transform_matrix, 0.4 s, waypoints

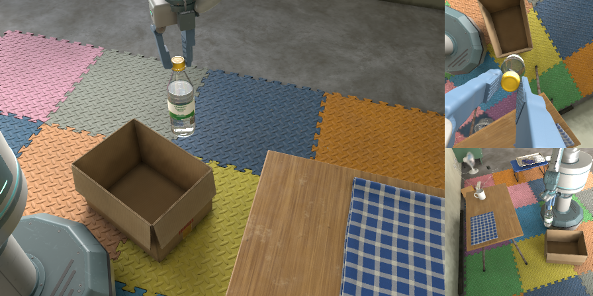R 389 414 758, 1 0 -100, 80 60 1, 30. Camera 673 -296 1321, -17 64 -75, 96 28 2
matrix: -0.602 0.799 0.012 0.389 0.799 0.602 -0.001 0.414 -0.008 0.009 -1.000 0.758; gripper: 0.030

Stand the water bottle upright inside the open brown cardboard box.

matrix: -0.698 0.716 0.002 0.281 0.716 0.698 0.000 0.457 -0.001 0.001 -1.000 0.670; gripper: 0.000
